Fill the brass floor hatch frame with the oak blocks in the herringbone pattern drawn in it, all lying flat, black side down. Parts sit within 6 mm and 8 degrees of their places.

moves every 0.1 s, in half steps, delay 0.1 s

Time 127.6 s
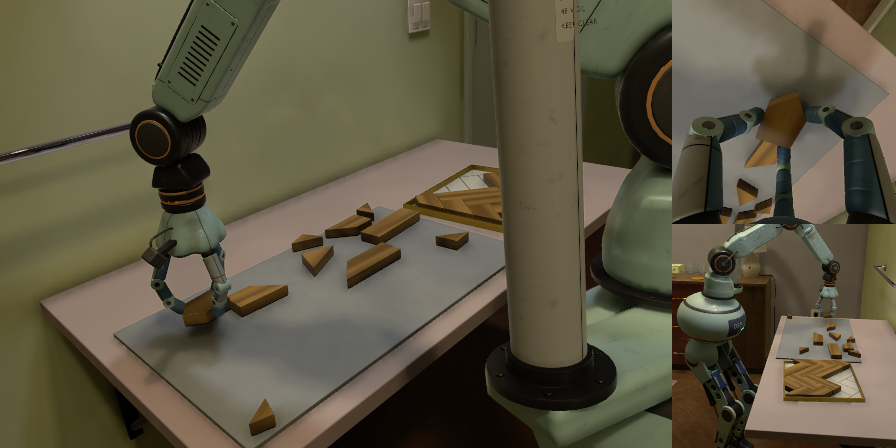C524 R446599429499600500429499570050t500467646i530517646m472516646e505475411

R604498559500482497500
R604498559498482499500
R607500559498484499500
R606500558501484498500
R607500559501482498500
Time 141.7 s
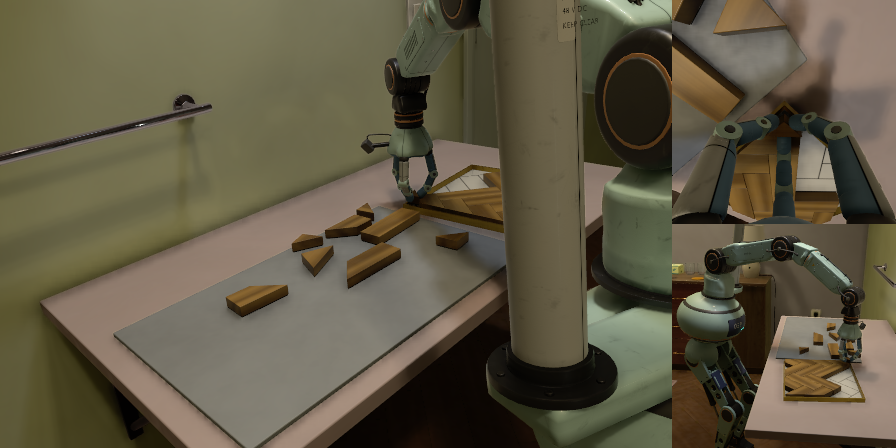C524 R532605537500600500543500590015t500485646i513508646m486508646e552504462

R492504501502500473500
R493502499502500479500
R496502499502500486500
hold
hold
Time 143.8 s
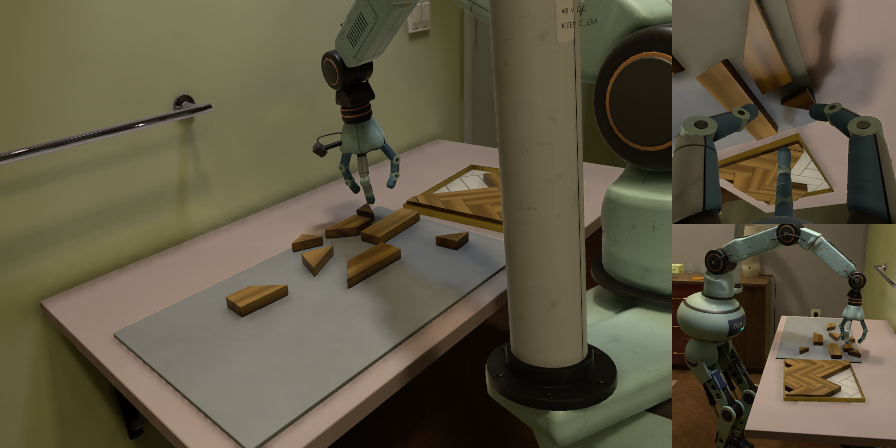C524 R507596519511599505510494599066t500459646i535520646m465521646e536489451

R405514430492460509500
R414516438494464508500
R424518444494468508500
R440518457495474506500
R456516468496480505500
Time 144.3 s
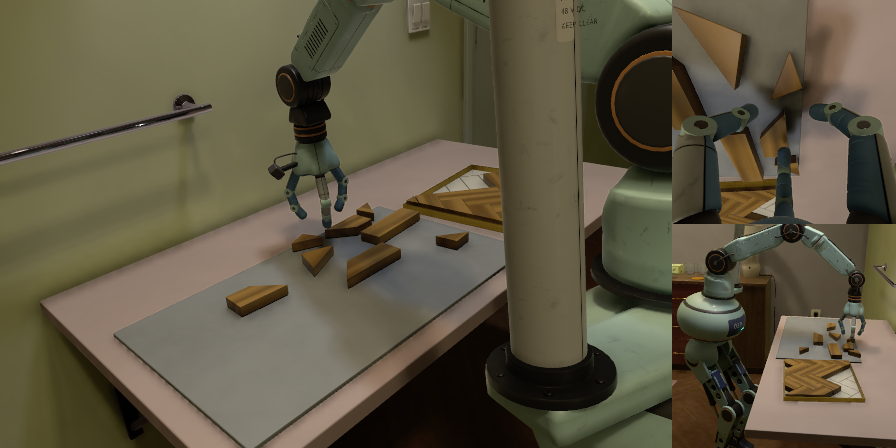C524 R484599503503600503478498598066t500459646i535520646m465521646e526488444

R474512481497488503500
R486508491
R493504496499498502500
hold
hold
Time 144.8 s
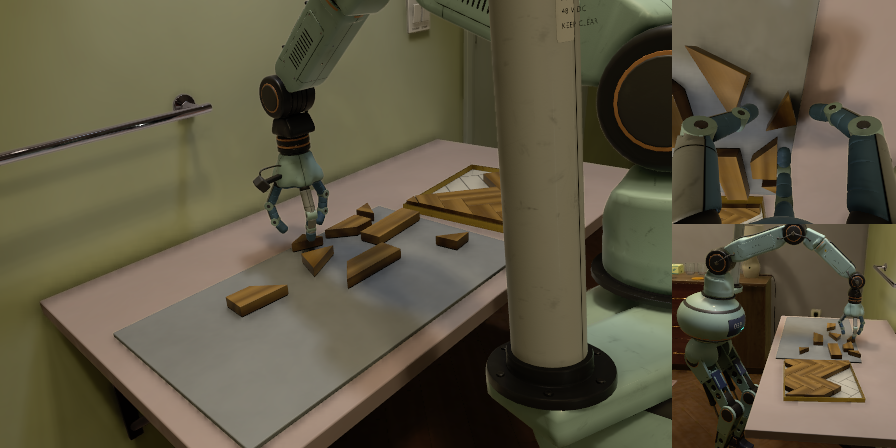C524 R475602497500600500465500594066t500459646i535520646m465521646e522490443

hold
hold
R500518500t500506500i495497500m504497500
R500532500t500512500i490494500m510494500
R502530501t500512500i490494500
R500514503t500512500i490494500m510494500
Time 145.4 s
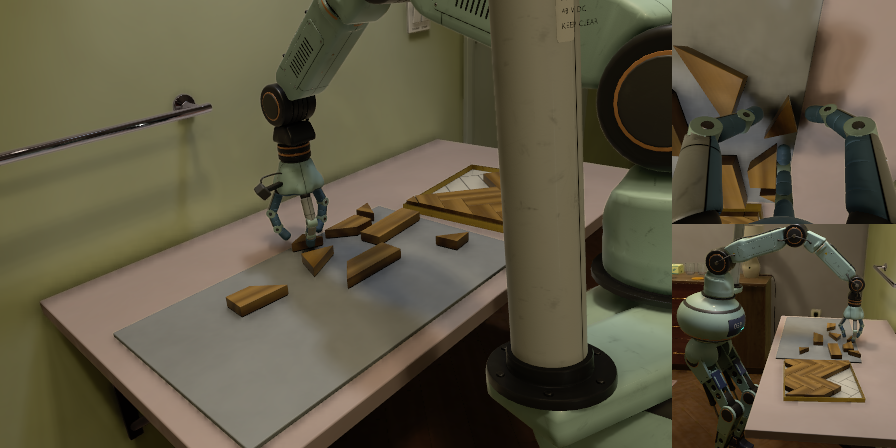C524 R475606496500600500465500594056t500465647i531518646m468518646e522493443

R500506500t500512500i490495500m510494500
Rt500512500i490495500m510494500
Rt500510500i490494500m510494500
Rt500502500i497498500m506497500
Rt500503498i497498498m503498498
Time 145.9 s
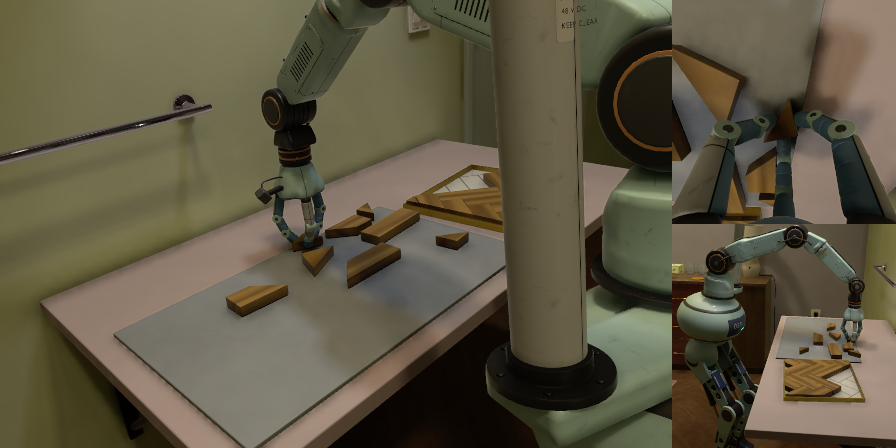C524 R475608497500600500465500594024t500482648i518511648m482510648e522494444

Rt500506496i493496495m506496495
Rt500505497i494497496m505497496
Rt500503498i496497498m504498498
R500494500
R500486500
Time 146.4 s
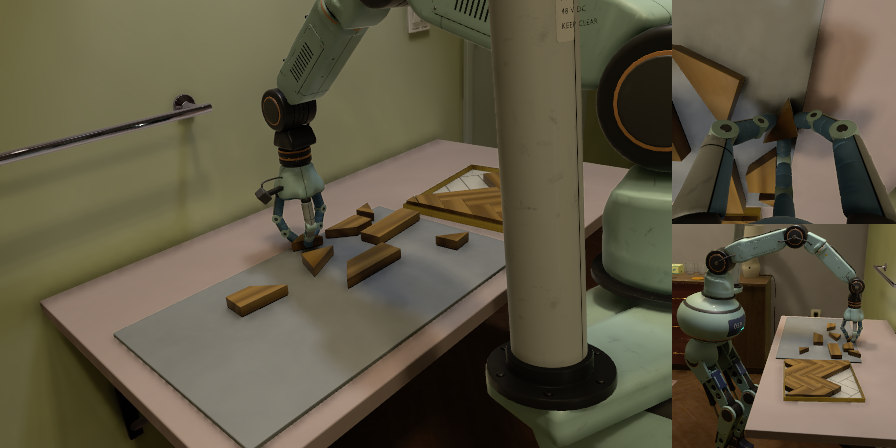C524 R475608497500600500465500594024t500482646i518511646m482510646e522494444

R506474500
R510464501
R521462502500498500500t500504499
R539470504500494500500m504497498
R561480505498492499500i495497498
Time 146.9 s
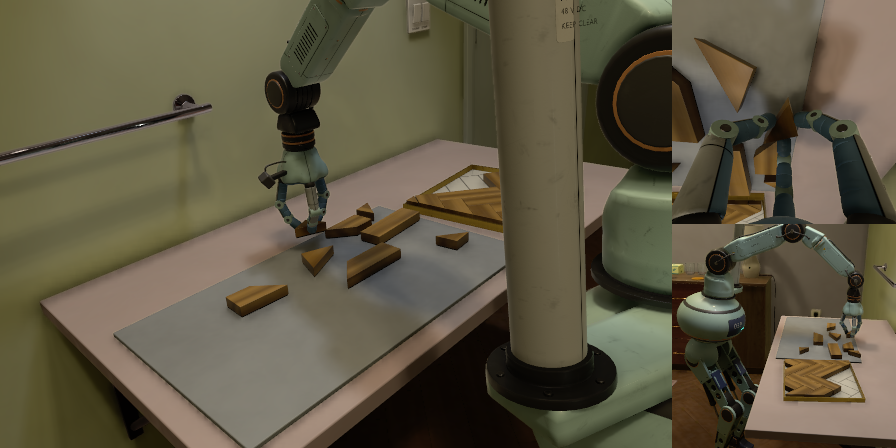C524 R479600497499600500464500593024t500482646i518510646m482510646e524488443

R582490509498490499500
R599498510500488500500
R612500510500486500500t500505498
R617500510500484500500
R620500510498484499500i495496498
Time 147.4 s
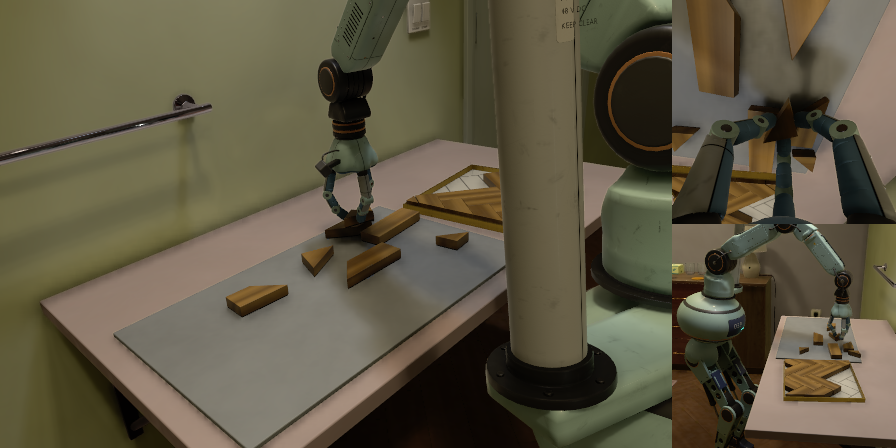C524 R504598499499600500454499589024t500482646i518511646m482510646e536478444

R622498511498484499500
R622498511501486498500
R619500511501486498500i494496497m505497498
R619500511498484499500
R619500511498484499500
